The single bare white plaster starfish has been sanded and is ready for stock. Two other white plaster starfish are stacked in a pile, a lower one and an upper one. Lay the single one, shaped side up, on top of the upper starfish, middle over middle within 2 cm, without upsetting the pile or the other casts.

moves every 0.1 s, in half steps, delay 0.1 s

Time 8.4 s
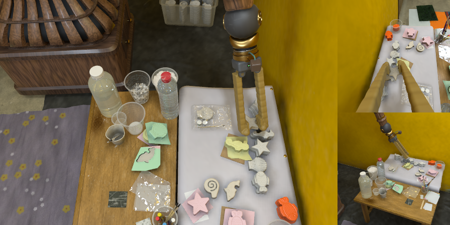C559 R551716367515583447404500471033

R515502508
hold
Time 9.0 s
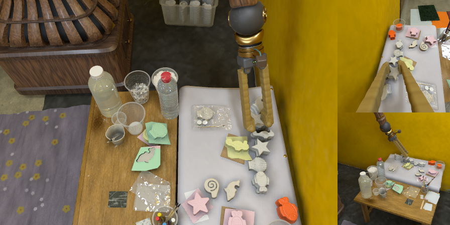C559 R555716369516583447404500471033

R518518449
R522522441
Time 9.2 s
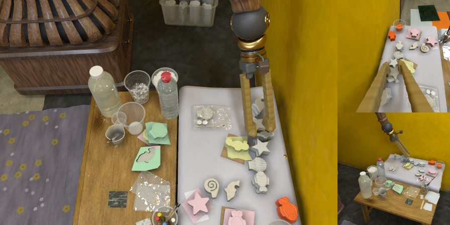C559 R557717362516584447404500471033

R522530443
R517532453
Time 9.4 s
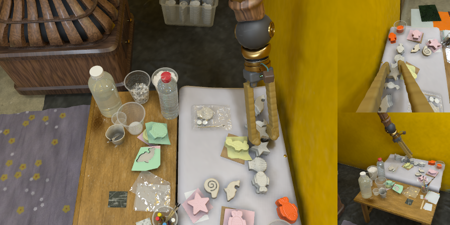C559 R558719358516584448404500471033

R511532469
R508528485
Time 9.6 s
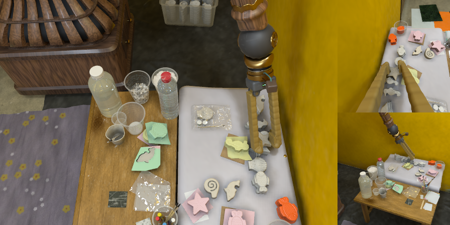C559 R560723353516584448404500471033

R505522494
R501516497
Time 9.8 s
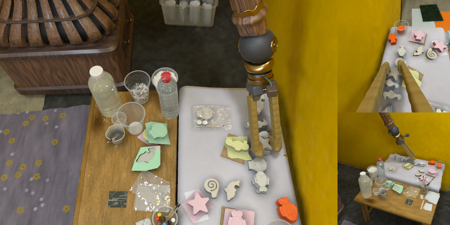C559 R560726352516583447404500471033

R502508499
hold
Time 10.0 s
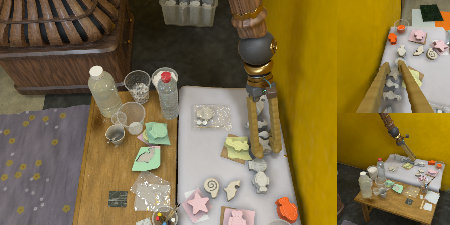C559 R560726352516583447404500471033

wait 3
R502506499
hold
hold
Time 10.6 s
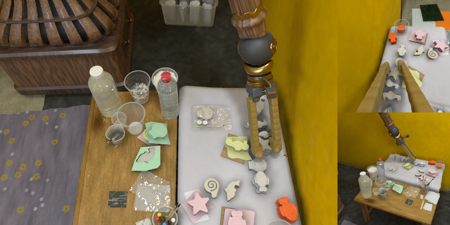C559 R560726352516583447404500471033

R502504499
hold
hold
hold
R502504499500500500519
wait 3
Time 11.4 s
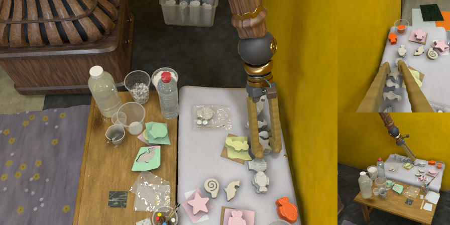C559 R560726352516583447404500471033

hold
hold
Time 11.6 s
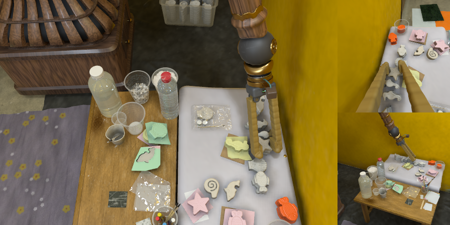C559 R560726352516583447404500471044

hold
hold
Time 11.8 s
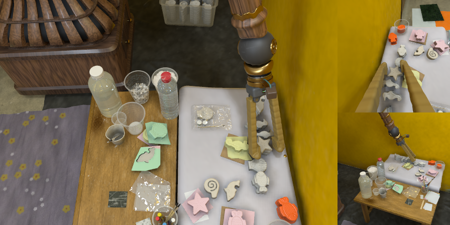C559 R560726352516583447404500471052

R500498500
R502486499501500502500
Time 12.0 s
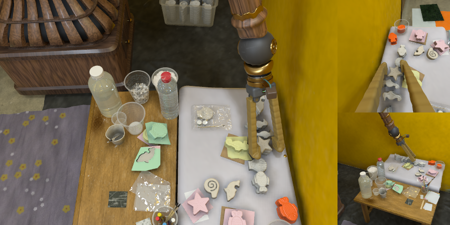C559 R560726352516583447404500471052

R503468501501500502538
R501448504
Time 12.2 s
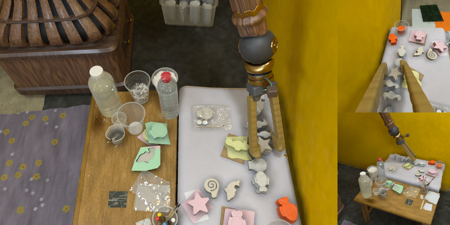C559 R561724352516583447404500471052

R497432511
R494422527
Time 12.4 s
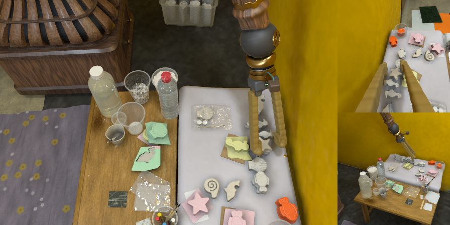C559 R560717352516583447404500471052

R490426541
R486442548
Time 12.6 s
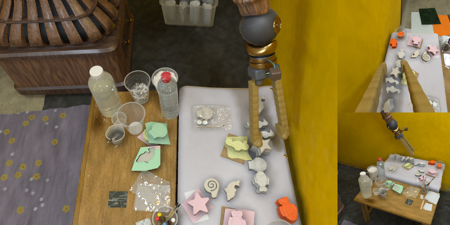C559 R560708356516583447404500471061

R486460544
R490474535
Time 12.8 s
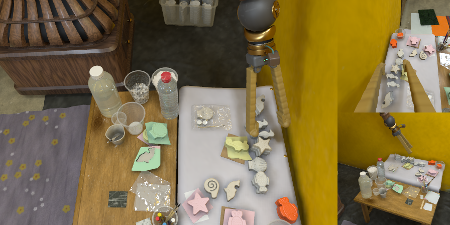C559 R558701362516583447404500471083

R494486523
hold
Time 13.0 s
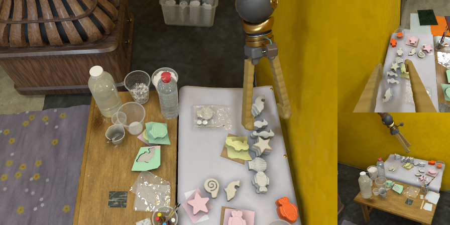C559 R557699364516583447404500471090

R501502502
hold
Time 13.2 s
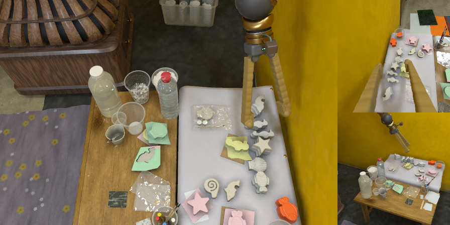C559 R557699365516583447404500471090

hold
hold
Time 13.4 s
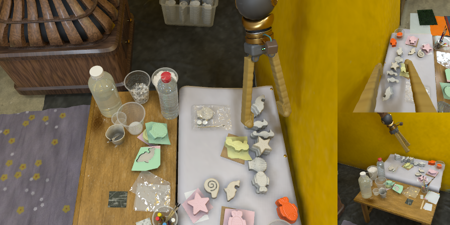C559 R557699365516584447404500471090

hold
hold
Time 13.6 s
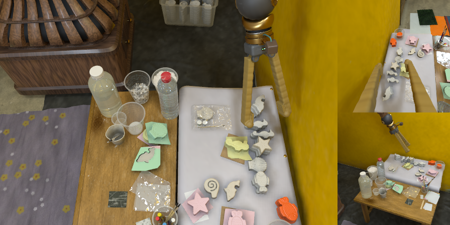C559 R557699365516584447404500471090

hold
hold
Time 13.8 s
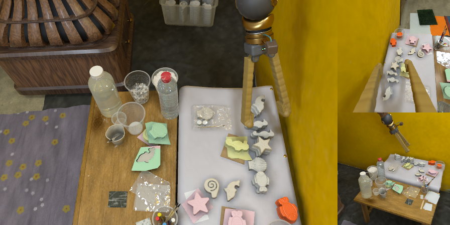C559 R557699365516584447404500471090

hold
hold
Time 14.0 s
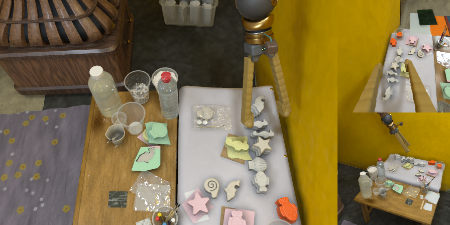C559 R557699365516584447404500471090

hold
hold
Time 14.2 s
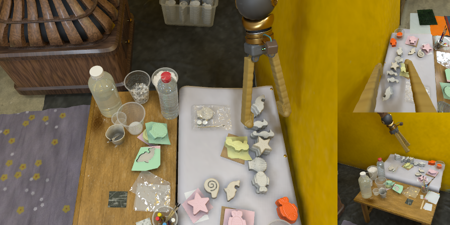C559 R557699365516584447404500471090

done
